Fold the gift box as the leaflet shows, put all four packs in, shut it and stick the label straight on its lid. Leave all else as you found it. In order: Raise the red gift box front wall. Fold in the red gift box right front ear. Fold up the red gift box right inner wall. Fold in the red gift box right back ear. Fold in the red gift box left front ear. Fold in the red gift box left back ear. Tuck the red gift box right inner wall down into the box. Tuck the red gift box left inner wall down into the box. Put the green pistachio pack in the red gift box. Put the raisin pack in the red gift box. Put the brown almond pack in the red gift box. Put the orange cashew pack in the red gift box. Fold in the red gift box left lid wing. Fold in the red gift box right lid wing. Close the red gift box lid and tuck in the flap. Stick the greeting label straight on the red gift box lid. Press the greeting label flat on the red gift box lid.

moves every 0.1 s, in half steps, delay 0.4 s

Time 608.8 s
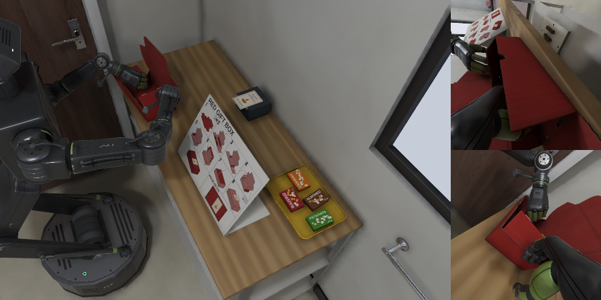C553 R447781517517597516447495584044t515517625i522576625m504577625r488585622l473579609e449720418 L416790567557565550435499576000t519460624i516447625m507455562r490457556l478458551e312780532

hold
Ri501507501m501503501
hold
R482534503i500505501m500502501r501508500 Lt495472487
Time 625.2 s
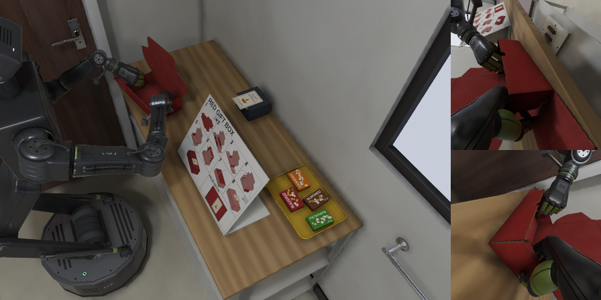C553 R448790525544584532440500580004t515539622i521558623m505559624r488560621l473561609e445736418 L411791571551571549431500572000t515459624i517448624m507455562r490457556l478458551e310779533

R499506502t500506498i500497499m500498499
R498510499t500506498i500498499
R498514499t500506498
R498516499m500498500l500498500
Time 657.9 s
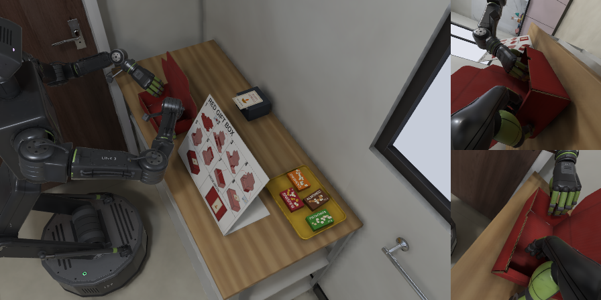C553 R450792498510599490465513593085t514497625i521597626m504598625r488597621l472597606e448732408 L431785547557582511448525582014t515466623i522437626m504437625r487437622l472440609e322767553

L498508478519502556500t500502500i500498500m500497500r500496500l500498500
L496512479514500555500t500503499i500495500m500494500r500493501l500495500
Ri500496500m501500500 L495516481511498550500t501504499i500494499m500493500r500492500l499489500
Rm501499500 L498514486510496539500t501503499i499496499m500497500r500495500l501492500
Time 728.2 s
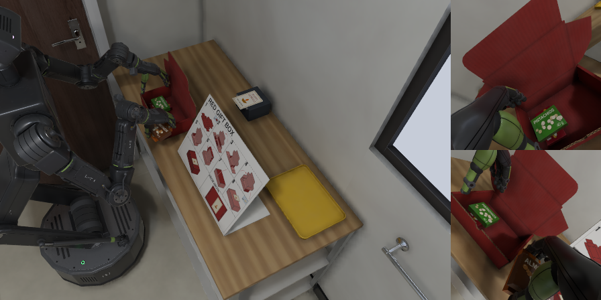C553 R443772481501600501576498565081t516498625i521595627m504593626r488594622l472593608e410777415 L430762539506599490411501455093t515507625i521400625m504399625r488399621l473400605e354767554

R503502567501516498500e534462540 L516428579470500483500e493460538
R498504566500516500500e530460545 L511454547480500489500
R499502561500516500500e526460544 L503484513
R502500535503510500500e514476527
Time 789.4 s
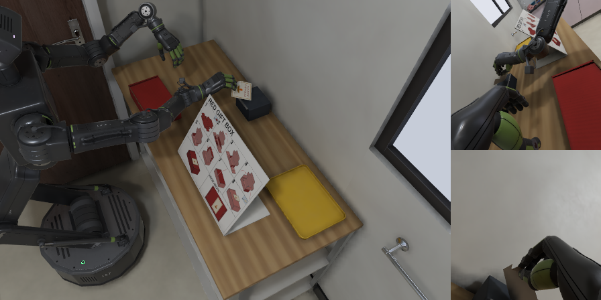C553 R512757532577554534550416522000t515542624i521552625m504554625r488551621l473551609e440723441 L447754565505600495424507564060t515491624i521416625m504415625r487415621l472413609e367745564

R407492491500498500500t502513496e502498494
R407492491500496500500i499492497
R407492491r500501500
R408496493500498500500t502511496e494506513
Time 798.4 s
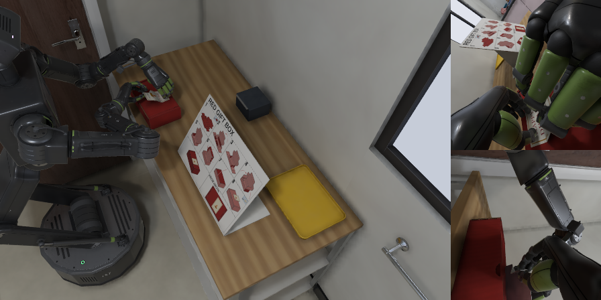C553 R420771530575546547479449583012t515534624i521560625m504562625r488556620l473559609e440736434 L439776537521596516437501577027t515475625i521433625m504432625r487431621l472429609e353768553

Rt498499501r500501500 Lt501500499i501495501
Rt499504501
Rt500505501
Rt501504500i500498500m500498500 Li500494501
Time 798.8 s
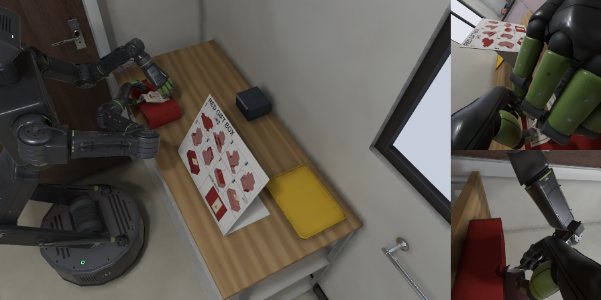C553 R420771530575546547479449583022t516526623i521563625m504564625r487563621l473566609e439736434 L439776537521596516437502577027t515474625i521432626m504432625r487431621l472429609e353768553

Rt501508498i499495499m500497499 Lt500501500
Rt500503499i500499500m500499499 Li501493501
Rt500506499i500499500 Li501493501
hold
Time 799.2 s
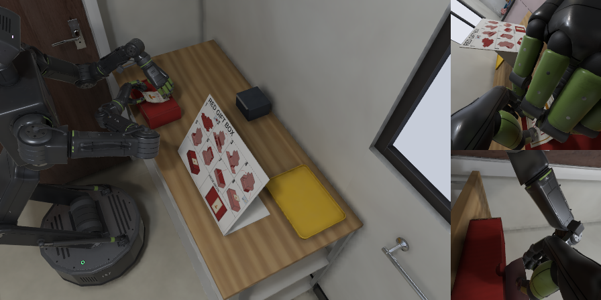C553 R420771530575546547479449583020t515529624i521563625m504564626r487564621l473566609e440736434 L439776537521596515437502577027t515474624i521433625m504432625r487431621l472429609e353768553

Rt500502500
Rt500499500i500501500 Lt500501501
Rt500497501 Li501493502
Lt499502501
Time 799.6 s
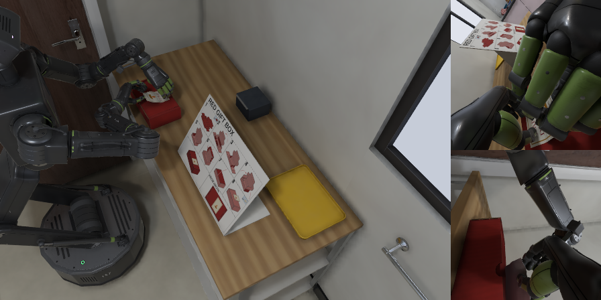C553 R420771530575546547479449583012t515535623i521561625m504562625r487564621l473566609e440736434 L439776537521596515437502578027t515474624i521432625m504432625r487431621l472429609e353768553

R495498496t500497501i500501501 Lt500501500
R488498493i500501500
R483498489m500501501
R483498489 Li501492502
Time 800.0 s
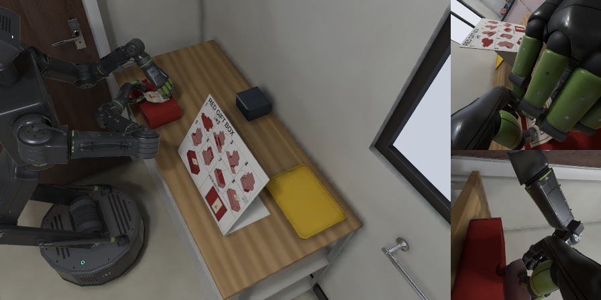C553 R420771530575546547479449583012t515534623i521561625m504562625r487564621l473566609e440736434 L439776537521596515437501577028t515475625i521432625m504432625r487431621l472429609e353768553

R483496489t500499500i500501500
R482496488
R490490477t500498500 Li501492501
R505478455e515482469
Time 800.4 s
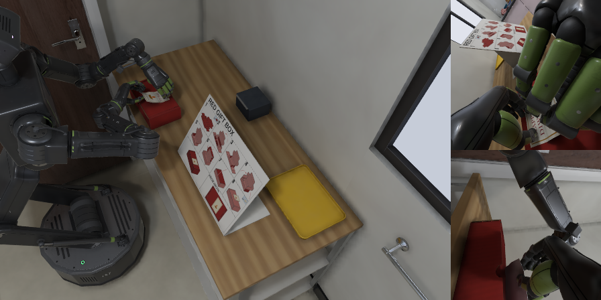C553 R418771529575546547479449583015t515532624i521562625m504563625r487564621l473566609e439737434 L439776537521596515437502578028t515475625i521432625m504432625r487431621l472429609e353768553

R518468445501502506500e521474452 Li501492501
R524466448505508517500e518482445
R531470455510514529500e513492446
R536472465516518541500e508498445 Lt500499500
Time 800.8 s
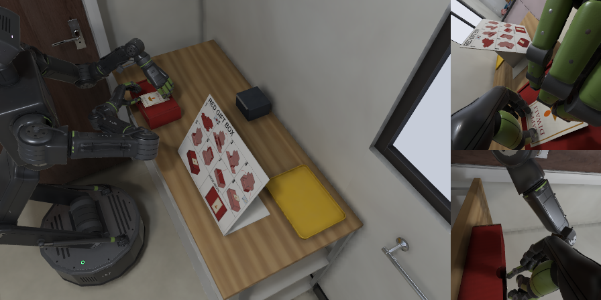C553 R415769525575546547479449583017t515531624i521563625m504563626r487564621l473566609e440736431 L439776537521596515437502578028t515475625i521432625m504432625r487431621l472429609e353768553

R539474467517522549500e506500445
R541474469515524551500
R541476469515522551500
R539476467517522549500 Li501491502
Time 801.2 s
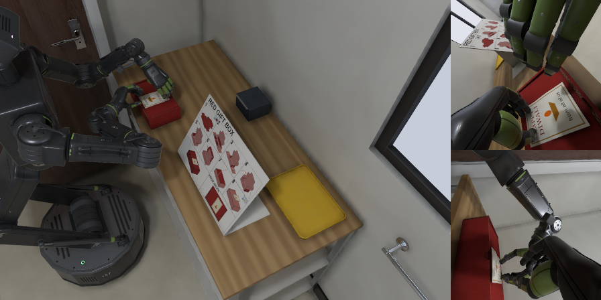C553 R421763514571555545493442581018t515530624i521563625m504563626r487564621l473566609e443734419 L439776537521596515437502578028t515475625i521432625m504432625r487431621l472429609e353768553

R539476467517524549500
R541476469515524551500e499488450
R541476469515522551500e499480448
R542476467517522549500e496480445
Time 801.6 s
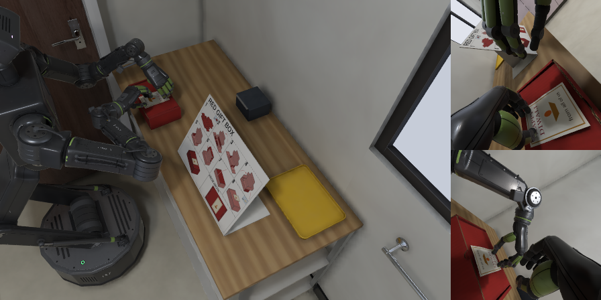C553 R429758507553573543530437571018t515530624i521563625m504563626r487564621l473566609e443733406 L439776537521596515437502578028t515475625i521432625m504432625r487431621l472429609e353768553

R531482474513518538500
R514490489506508518500
R503496497
hold
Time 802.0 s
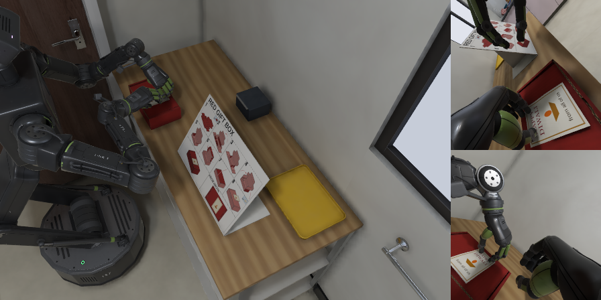C553 R437754500530584546564447555018t515530624i521563625m504563626r487564621l473566609e442730395 L439776537521596515437502578027t515474625i521432625m504432625r487431621l472429609e353768553

Li502490501
hold
hold
R499500502 Li501490502
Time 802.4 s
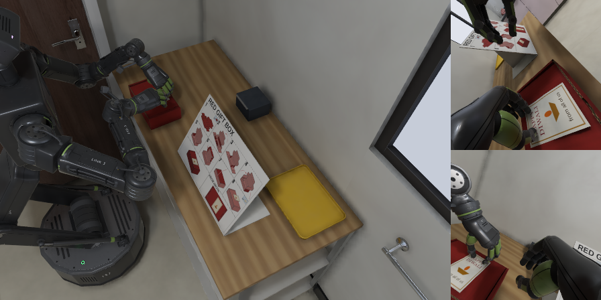C553 R440752497522585548574453549018t515530624i521563625m504563626r487564621l473566609e442729392 L439776537521596515437502578027t515474625i521432625m504432625r487431621l472429609e353768553

hold
Lt500501500
hold
hold
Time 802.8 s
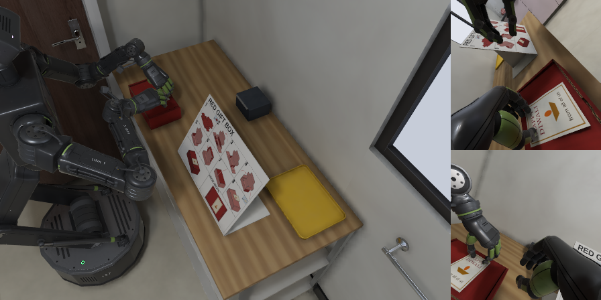C553 R440752497522585548574453549018t515530624i521563625m504563626r487564621l473566609e442729392 L439776537521596516437501577027t515474625i521432625m504432625r487431621l472429609e353768553

L496504499
L496498499
L497490500
L493484499
L473484489i500504500
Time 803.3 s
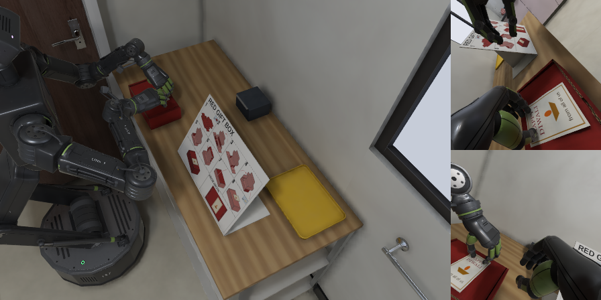C553 R440752498522585548574453549018t515530624i521563625m504563626r487564621l473566609e442730393 L439776537521597515437501577028t515475625i521432625m504432625r487431621l472429609e353768554

L458490479i499508499
L468502482i499508499
L488512493i499505499
L498518499
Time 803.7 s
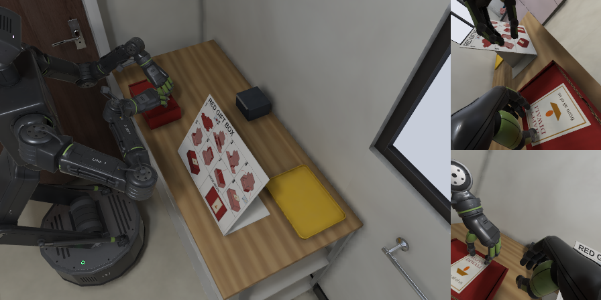C553 R440752498522585548574453549018t515530624i521563625m504563626r487564621l473566609e442730392 L438774537520597516437500578033t515475625i522422627m504432625r487431621l472429609e352768554

L500518500
hold
Li500499500
L497494503e507500495
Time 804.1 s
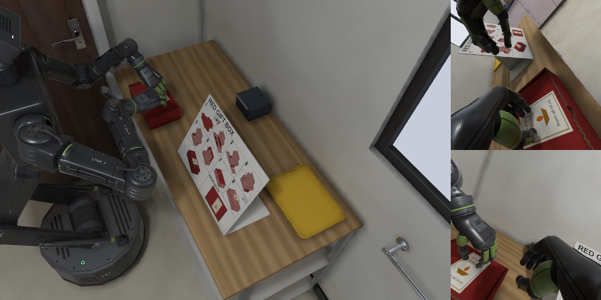C553 R440752498522585548574453549018t515530624i521563625m504563626r487564621l473566609e442729392 L433775534520597516437500578029t515475624i521431626m504432625r487431621l472429609e349770554

L496482502
L488480493
L476488486
L470494483
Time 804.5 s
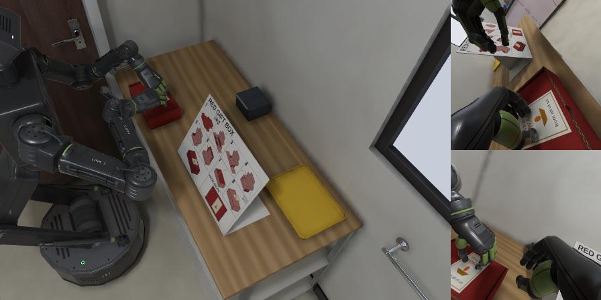C553 R440752497522585548574453549018t515530624i521563625m504563626r487564621l473566609e442729392 L433776534521597516437501578028t515475625i521432625m504432625r487431621l472429609e349770553

L471496485
L482504491
L493514497
L498518499
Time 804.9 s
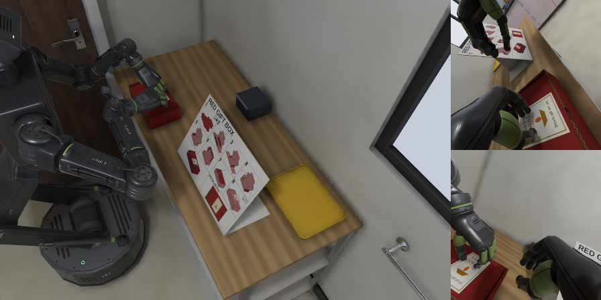C553 R440752498522585548574453549018t515530624i521563625m504563626r487564621l473566609e442729392 L430773533520597516437500578028t515475625i521432625m504432625r487431621l472429609e347771553

L500516500
L498508499
L497504500
L499492502
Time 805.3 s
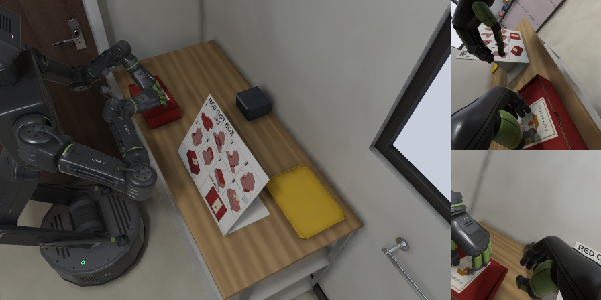C553 R440752498522585548574453549018t515530624i521563625m504563626r487564621l473566609e442729392 L427775531520597516437500578028t515475625i521432625m504432625r487431621l472429609e345772553

L497480500
L487478494
L476486486
L470494483
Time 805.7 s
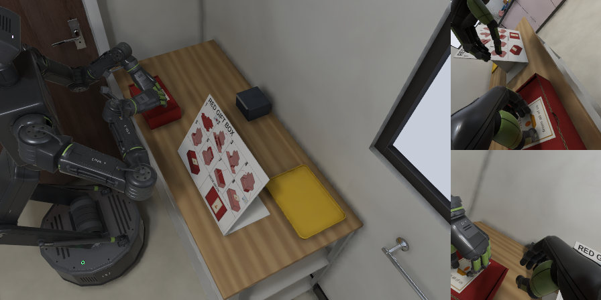C553 R440752497522585548574453549018t515530624i521563625m504563626r487564621l473566609e442729392 L427776531520597516437501578028t515475625i520432625m504432625r487431621l472429609e345772553

L471498485
L482506491
L494514495
L498518499
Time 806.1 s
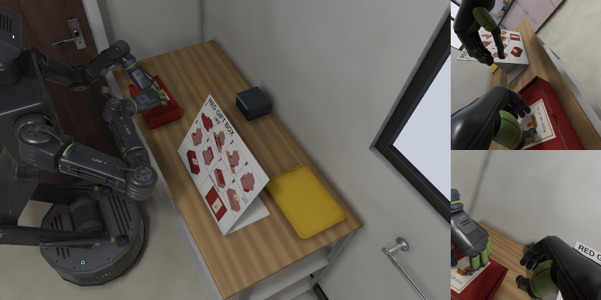C553 R440752498522585548574453549018t515530624i521563625m504563626r487564621l473566609e442729392 L424773529520597516437500578028t515475625i521432625m504432625r487431621l472429609e343773553

L499516502
hold
L497504500
hold
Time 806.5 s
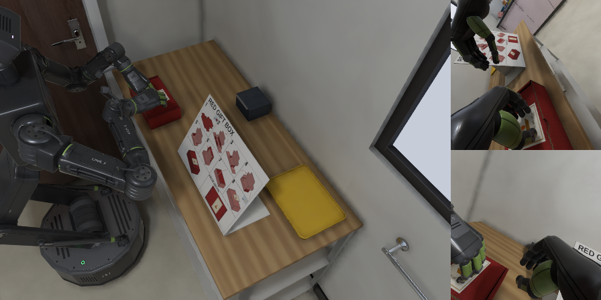C553 R440752498522585548574453549018t515530624i521563625m504563626r487564621l473566609e442729392 L421775527520597516437500578028t515475625i521432625m504432625r487431621l472429609e340774553

hold
R500490497497500503500t500488500i500513500m500512500r500510500l500511500 L499494502t500512500i501486500m500488500r500489500l501491500
R502478494495500506500t500479500i500520500m500520500r500517501l499517500 L499486502t500516500i501479500m500485501r500484500l501487500e513498497
R503474493495502506500i500519500l500515500 L498478499m500486500r500488500
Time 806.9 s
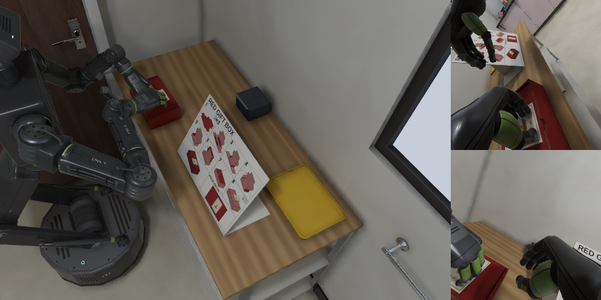C553 R440752497522585548574453549018t515530624i521563625m504563626r487564621l473566609e442729392 L421777527521597516437501578028t515475625i521432625m504432625r487431621l472429609e340774553

R503474493495502506500m500510500r500512500 L500472500i500494500r500493500
R503474493494500508500l501505500 L508456506t500502500i500502500r500498500l499496500
R503476493495500509500t500499500l500504500 L516440515
R502484494 L527436527497496500500e545454534
